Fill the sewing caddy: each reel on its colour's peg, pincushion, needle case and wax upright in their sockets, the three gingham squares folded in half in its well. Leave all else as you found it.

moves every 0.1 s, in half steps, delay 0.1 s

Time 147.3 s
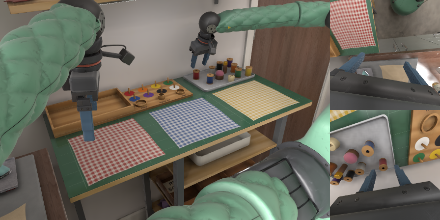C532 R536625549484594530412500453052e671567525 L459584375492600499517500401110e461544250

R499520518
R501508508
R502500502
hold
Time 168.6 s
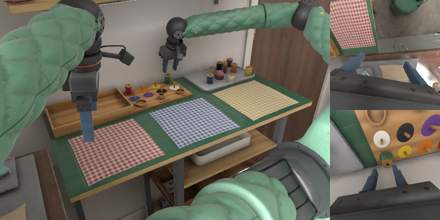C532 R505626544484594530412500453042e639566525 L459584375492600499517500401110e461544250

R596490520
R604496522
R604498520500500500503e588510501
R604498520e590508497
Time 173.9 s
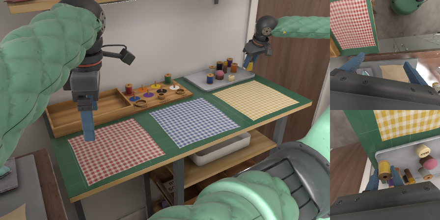C532 R597631562483594530412500452031e727583507 L459584375492600499517500401110e461544250

R461450485
R434472477
R415490473
R409496471e419472535
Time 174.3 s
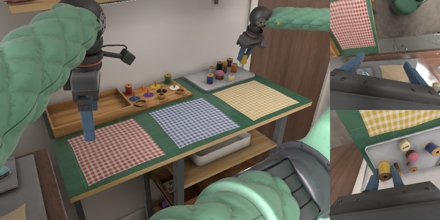C532 R587622559483594530412500452031e720577510 L459584375492600499517500401110e461544250

R407496470
R409496469
R409498469
R409498471
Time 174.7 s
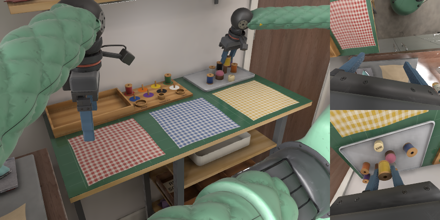C532 R566623553484594530412500452031e703571517 L459584375492600499517500401110e461544250

R407496472e404480524
R409498471e403480520
R410496475e403488518
R410498477e401490514
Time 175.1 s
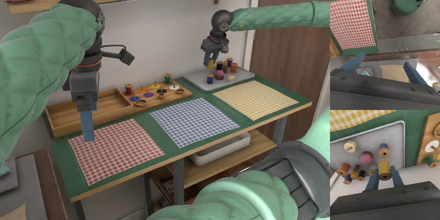C532 R546623547484594530412500452031e683567522 L459584375492600499517500401110e461544250

R408498479
R406498480
R408496479
R408496479
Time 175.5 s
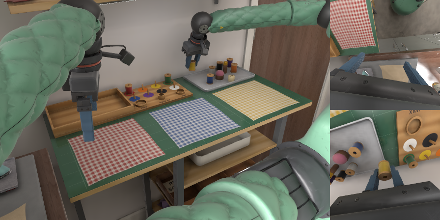C532 R525623543484594530412500452031e663565525 L459584375492600499517500401110e461544250

R410496481e399496496
R410498481e397496492
R406496480
R410496479
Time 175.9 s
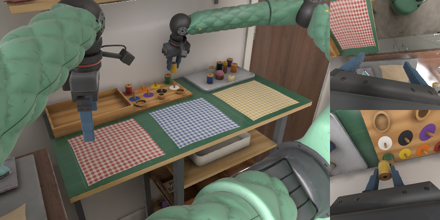C532 R504623540484594530412500452031e642563525 L459584375492600499517500401110e461543250

R422498482
R435500485
R459510491
R482520495
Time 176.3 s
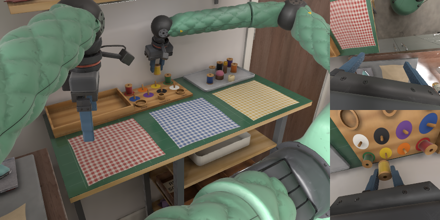C532 R487623536484594530412500452031e624564522 L459584375492600499517500401110e461543250

R496522498500500500500
R502514500
R502506500
R502500498
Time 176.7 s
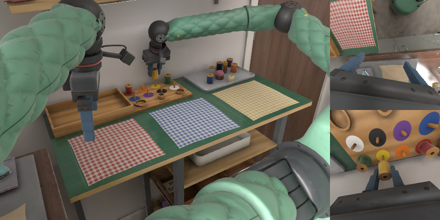C532 R485628536484594530412500452031e621566522 L459584375492600499517500401110e461543250

hold
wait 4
R504496500
hold
R504496500
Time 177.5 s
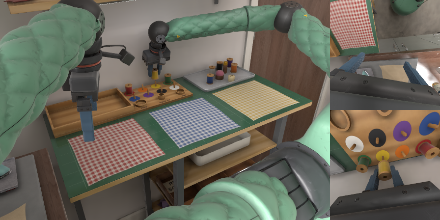C532 R485628536484594530412500452031e621567522 L459584375492600499517500401110e461543250

R504496500
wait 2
R504500500
R504506500
R504508500
R504508500
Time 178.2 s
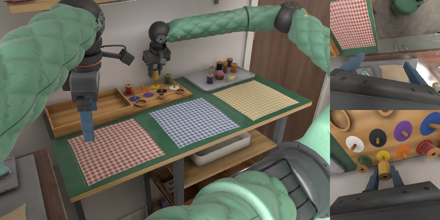C532 R486629536484594530412500452031e621567522 L459584375492600499517500401110e461543250

R504508498
R504508498
R502506500
R502506500
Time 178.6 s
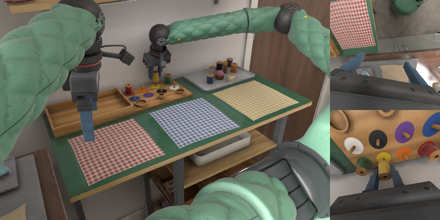C532 R486631536484594530412500452031e621568523 L459584375492600499517500401110e461543250

R502508498
R504508498
R504506500
R502506500
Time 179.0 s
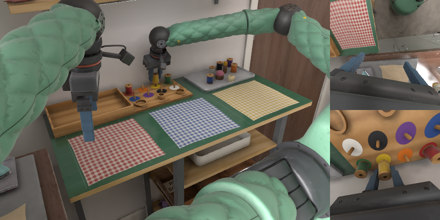C532 R486634536484594530412500452031e621569523 L459584375492600499517500401110e461543250

R502508500
R502508500e488504497
R504506500
R504504498
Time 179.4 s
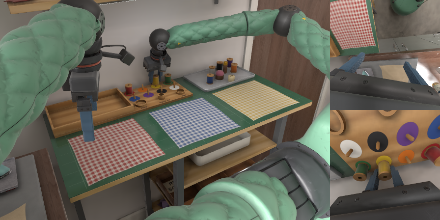C532 R486636536484594530412500452031e621570523 L459584375492600499517500401110e461543250

R504508498
R502508500
R502504500
hold
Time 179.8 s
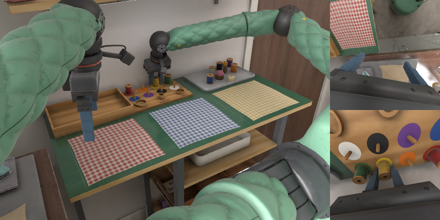C532 R486638536484594530412500452031e621570523 L459584375492600499517500401110e461543250

hold
R504498500500500500511
hold
hold
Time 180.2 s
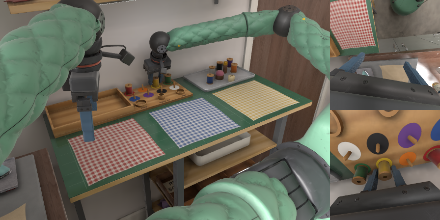C532 R486638536484594530412500452043e621571523 L459584375492600499517500401110e461543250

hold
R502496498
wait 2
R502494500
R504486500
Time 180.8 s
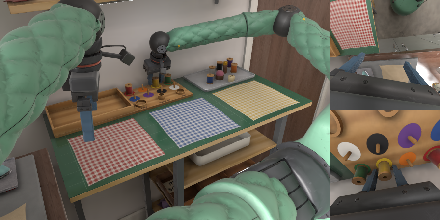C532 R486638536484594530412500452042e620571523 L459584375492600499517500401110e461543250

R504472500
R504454500
R506442500
R524442504
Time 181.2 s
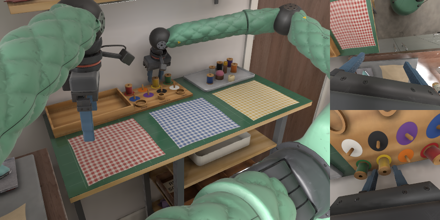C532 R486633536484594530412500452042e621568523 L459584375492600499517500401110e461543250

R547450512
R572468520
R590488525
R598498526e581504513
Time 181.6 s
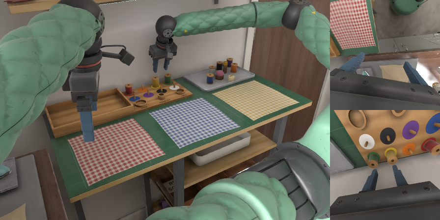C532 R495623539484594530412500452042e631564523 L459584375492600499517500401110e461543250

R596498526e581502509
R596496524e581506507
R596498524e583510505
R596498526
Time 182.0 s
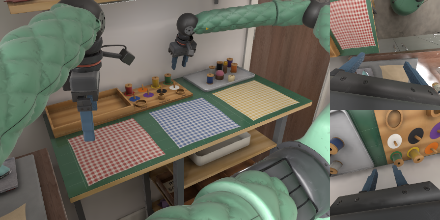C532 R516623544484594530412500452042e651564525 L459584375492600499517500401110e461544250

R598498526
R601498528
R596496526
R596496526e581514489
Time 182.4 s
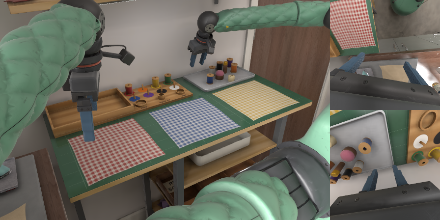C532 R537623550484594530412500452042e672567525 L459584375492600499517500401110e461544250

R596498526e579510485
R589498529500494500500
R579498534500484500500
R569498538500474500500
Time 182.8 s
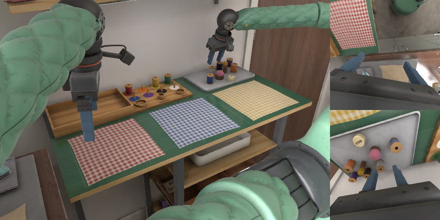C532 R557623555483594530413500450042e691570521 L459584375492600499517500401110e461544250

R564498541500470500500
R562498543500468500500e549522486
R562498543500466500500e547520484
R555500536500468500500e539520487
